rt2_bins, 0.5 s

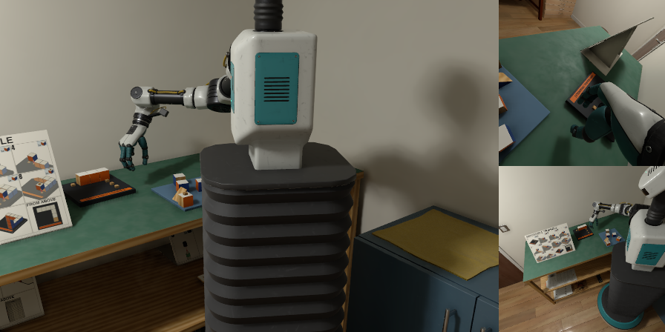R 362 -557 89, -12 4 -99, 68 73 -5, 45, tips 15 17 124, 24 77 126, 6 77 125, -10 40 66, -21 39 60. Base. Camera 158 1110 639, -11 -94 -32, -99 11 1

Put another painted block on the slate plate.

0 74 132 123 135 132 229 134 128 128 128 128 128 128 128 128 128 128 128 128 128 128 128 128 128 128
